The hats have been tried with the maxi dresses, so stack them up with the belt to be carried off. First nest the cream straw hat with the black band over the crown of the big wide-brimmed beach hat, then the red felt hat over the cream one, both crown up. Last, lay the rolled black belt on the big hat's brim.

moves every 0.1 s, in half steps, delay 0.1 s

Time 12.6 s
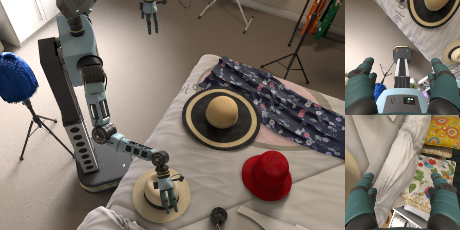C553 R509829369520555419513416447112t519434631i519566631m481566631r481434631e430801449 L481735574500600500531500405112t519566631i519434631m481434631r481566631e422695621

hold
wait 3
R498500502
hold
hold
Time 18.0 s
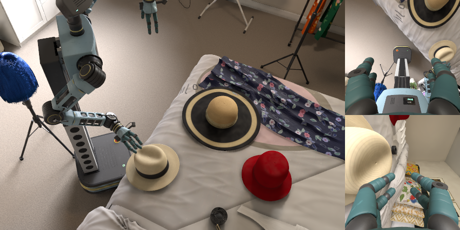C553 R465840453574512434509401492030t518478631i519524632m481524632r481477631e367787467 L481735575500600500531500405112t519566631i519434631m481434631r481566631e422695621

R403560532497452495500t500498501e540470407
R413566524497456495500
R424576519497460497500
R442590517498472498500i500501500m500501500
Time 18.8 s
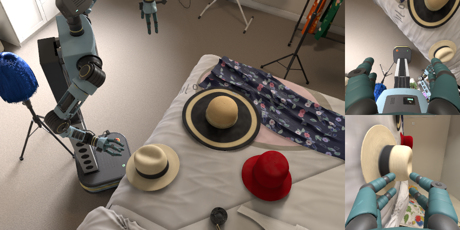C553 R442865462595506468506400498027t518478631i519522631m481522631r481478631e377790457 L481735574500600500531500405112t519566631i519434631m481434631r481566631e422695621

R500590502
R500562502
hold
hold
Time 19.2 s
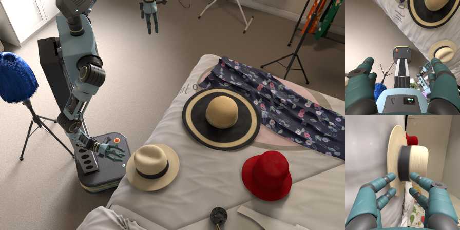C553 R442881462595506468506400498027t518478631i519522631m481522631r481478631e386803467 L481735575500600500531500405112t519566631i519434631m481434631r481566631e422695621

hold
hold
hold
hold
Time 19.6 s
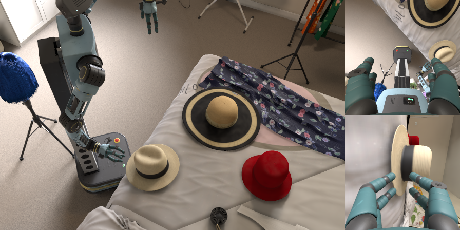C553 R442883462594507468507400498027t518478631i519522631m481522631r481478631e386803468 L481735575500600500531500405112t519566631i519434631m481434631r481566631e422695621

R500500500
R500500498
hold
hold
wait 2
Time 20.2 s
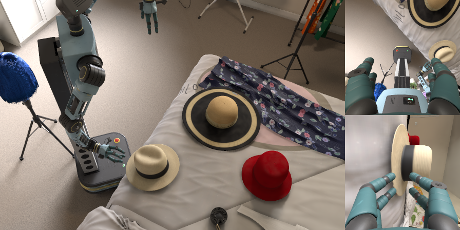C553 R442883462594507468507400498027t518478631i519522631m481522631r481478631e386803467 L481735575500600500531500405112t519566631i519434631m481434631r481566631e422695621

R498508502e499510504 L498508502e500508502
R498524502e499526504 L498524502e500524502
R498540502e499542504 L496540501e500540502
R498546500e498548500 L496546501e500548500
R498540500e498542498 L498540500e500542498
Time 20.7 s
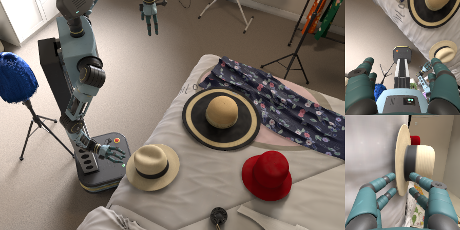C553 R442886462594507468507400498027t518478631i519522631m481522631r481478631e387807468 L481739575500600500531500405112t519566631i519434631m481434631r481566631e422698621

Re498526498 Le500526498
hold
hold
hold
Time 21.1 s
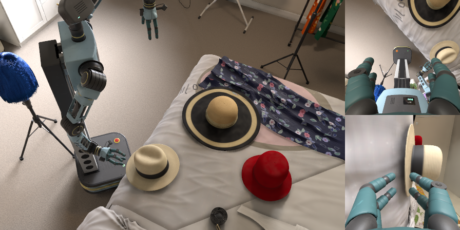C553 R442891462594507468507400498027t518478631i519522631m481522631r481478631e386812468 L481744575500600500531500405112t519566631i519434631m481434631r481566631e422704621

R508500498498500490500
R518500496496500482500
R527500494495500479500
R531498493494500481500
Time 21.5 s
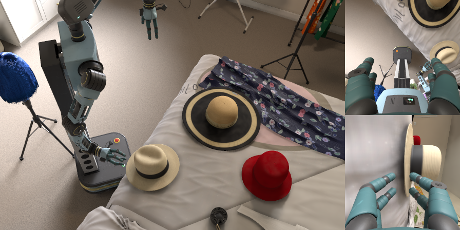C553 R443891462595503468503400499027t518478631i519522631m481522631r481478631e389814470 L481744575500600500531500405112t519566631i519434631m481434631r481566631e422704621

R535494490
R538492487 L496500501
R540490485
R538490485
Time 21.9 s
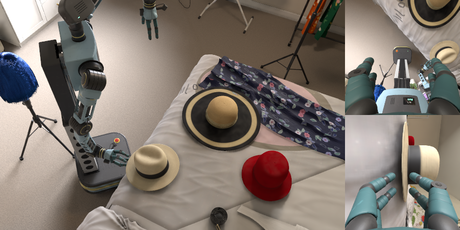C553 R449890460595494468494400502027t518478631i519522631m481522631r481478631e394818472 L481744575500600500531500405112t519566631i519434631m481434631r481566631e422704621

R526492490
hold
R502498500
hold
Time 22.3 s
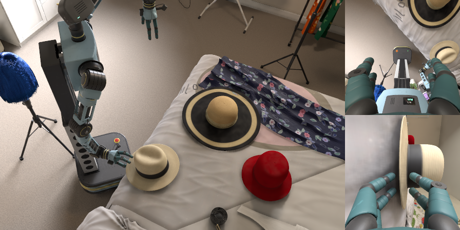C553 R454889458595494468494400502027t518478631i519522631m481522631r481478631e395817469 L481744574500600500531500405112t519566631i519434631m481434631r481566631e422704621

hold
hold
Rt500505500i500495500m500495500r500505500
hold
Rt500505500i500495500m500495500r500505500
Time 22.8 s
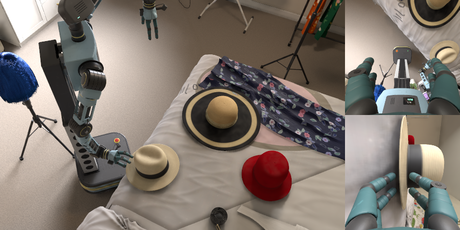C553 R454889458595494468494400502024t518480631i519520631m481520631r481480631e395817469 L481744575500600500531500405112t519566631i519434631m481434631r481566631e422704621

Rt500506500i500495500m500495500r500505500
Rt500505500i500495500m500495500r500505500
Rt500505500i500495500m500495500r500505500
Rt500506500i500495500m500495500r500505500
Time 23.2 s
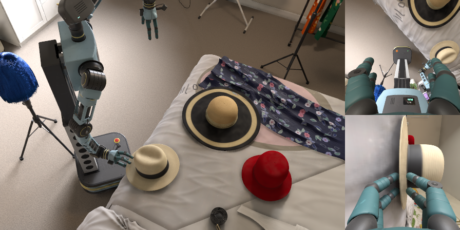C553 R454889458595494468494400502011t518487631i519514631m481514631r481486631e395817469 L481744575500600500531500405112t519566631i519434631m481434631r481566631e422704621

Rt500505500i500495500m500495500r500505500
Rt500506500i500495500m500495500r500505500
Rt500505500i500495500m500495500r500505500
Rt500501500i500494500m500499500r500505500
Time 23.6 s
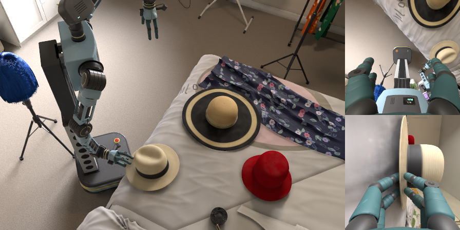C553 R454889458595494468494400502001t518492632i519510631m481510632r481491631e395817469 L481744575500600500531500405112t519566631i519434631m481434631r481566631e422704621

Rt500507496i500490495m500490495r500509496
Rt500518489i500475484m500473484r500524485
Rt500527482i500463471m500462471r500535472
Rt500528481i500461468m500460468r500537469
Ri500462469m500461469
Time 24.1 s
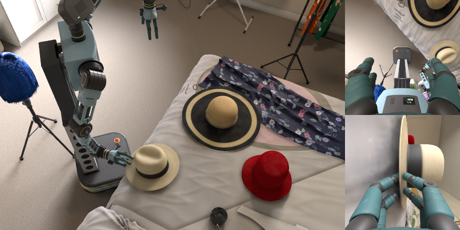C553 R454889458595494468494400502000t518494631i519507630m481508630r481495630e395817469 L481744575500600500531500405112t519566631i519434631m481434631r481566631e422704621

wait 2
R503470497499500496500
R507436496498500492500
R513406495497500488500
R517394494497500486500e452444441
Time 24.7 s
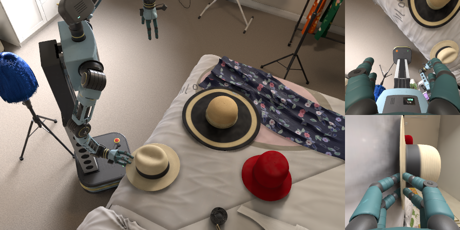C553 R455885458594492468492400502000t518495630i519507630m481507630r481495630e393814466 L481744575500600500531500405112t519566631i519434631m481434631r481566631e422704621

R528392496495500487500
R541392499495498487500
R558394503495498489500t500525484i500461468m500461468r500534472
R575396504496496491500
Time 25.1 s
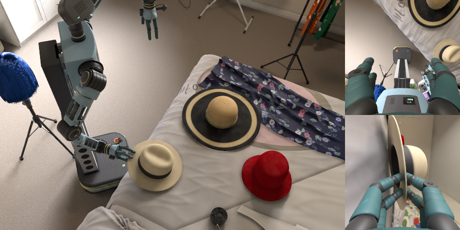C553 R460868457594486468486401504000t518496629i519508631m481509631r481496629e385805456 L481744574500600500531500405112t519566631i519434631m481434631r481566631e422704621

R589400504
R598404507497496495500i500460466m500460467r500532474
R600406508499496494500
R602406508e519490477
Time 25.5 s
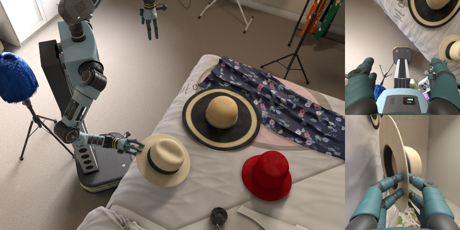C553 R474851458594483469483402505000t518496629i519508632m481509631r481497629e386798448 L481744574500600500531500405112t519566631i519434631m481434631r481566631e422704621

R600406508499496496500
R602406508499496496500t500523485r500532475
R602406508497496497500
R602406508497496497500
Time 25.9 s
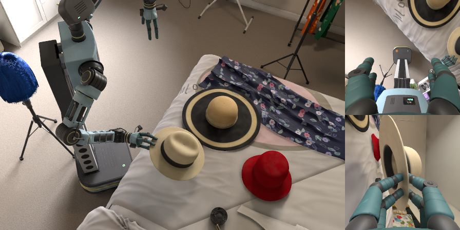C553 R492835459594481471482402505000t518496629i519508632m481509631r481497629e390797444 L481744574500600500531500405112t519566631i519434631m481434631r481566631e422704621

R602406506499496496500
R602406506499496496500
R601406504
R603406503499498496500
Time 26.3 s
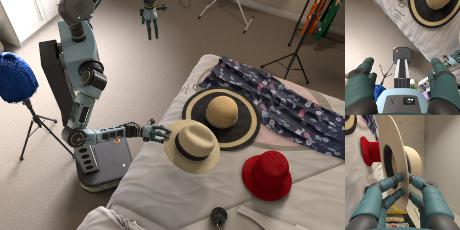C553 R510820460594480473480402505000t518496629i519508632m481509631r481497629e396799443 L481744574500600500531500405112t519566631i519434631m481434631r481566631e422704621

R602406499499496496500t501522486i500460465m500459466r500531476e574518492
R603406495e584510489
R605408491e591502486
R606408486e598496488
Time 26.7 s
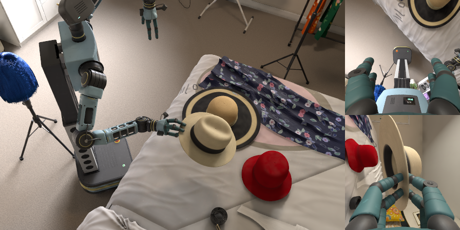C553 R528804460594478475479402505000t519496629i519508631m481509631r481497629e408802442 L481744575500600500531500405112t519566631i519434631m481434631r481566631e422704621

R605410484e602488487
R604410481500500500500i500459464r500531477e604478487
R605412476e604468489
R607412474500500502500e603460493
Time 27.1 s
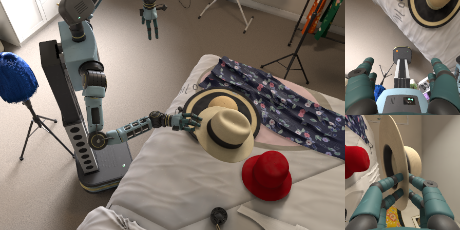C553 R546789458594478475478403505000t519496629i519508631m481509631r481497629e425801440 L481744574500600500531500405112t519566631i519434631m481434631r481566631e422704621

R606412470t500522487m500459465e600456498
R604414470e598456507
R604414468e596456515
R603412466
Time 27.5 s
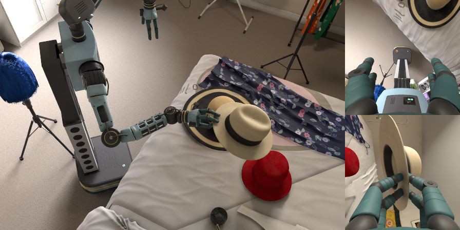C553 R565775454595479476479402505000t519496629i519508631m481509631r481497629e442794439 L481744574500600500531500405112t519566631i519434631m481434631r481566631e422704621

R603412466500500502500
R604412468i500459463r500531478
R604412468500500502500
R604412470
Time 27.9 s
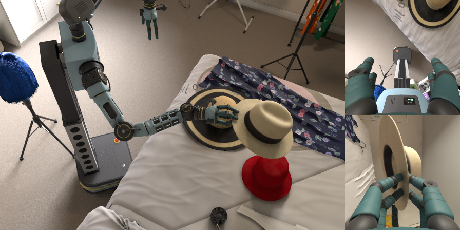C553 R583761448595479475480402505000t518496629i519508631m481509631r481497629e458787445 L481744574500600500531500405112t519566631i519434631m481434631r481566631e422703621

R602414471i500459462m500459464
R596418472
R577428479
R554444486
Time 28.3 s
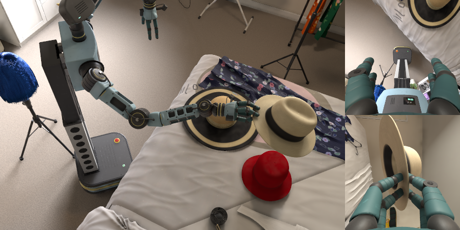C553 R602748443595480475480402505000t518496629i519508631m481509631r481496629e475776458 L481744574500600500531500405112t519566631i519434631m481434631r481566631e422703621

R528468498500500502500
R509486504t500521488r500530479
hold
hold
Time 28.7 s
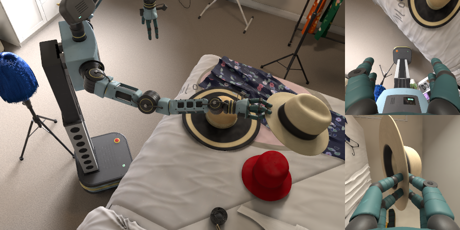C553 R610741441595481475481402505000t518496629i519508631m481509631r481496629e483764469 L481744575500600500531500405112t519566631i519434631m481434631r481566631e422703621

Ri500459461m500458463
hold
hold
R491496504500500498500
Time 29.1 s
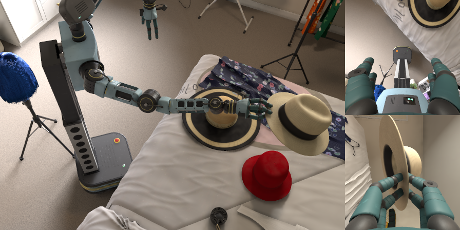C553 R611741441595481475482402505000t518496629i519508631m481509631r481496629e483763469 L481744574500600500531500405112t519566631i519434631m481434631r481566631e422703621

R491502504e500508502 L495506503e503510497
R490510502e500516500 L495514503e503518497
R490518502e500528498 L497524503e503528497
R490526502e500536500 L496532501e505536497
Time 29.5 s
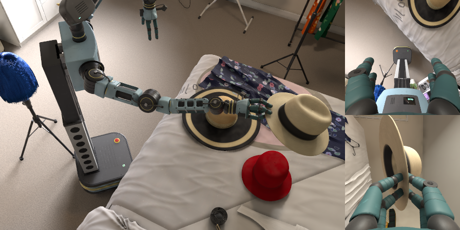C553 R611742441595481475481402505000t518496629i519508631m481509631r481496629e483764470 L481745575500600500531500405112t519566631i519434631m481434631r481566631e422704622

R491536504e500546500 L496540501e505544497
R491544504e500552500 L496548501e503550497
R491552504t500521489i500458460m500458462r500529480e500560502 L497556503e504554499
R490556502e500562502 L497562503e504556501
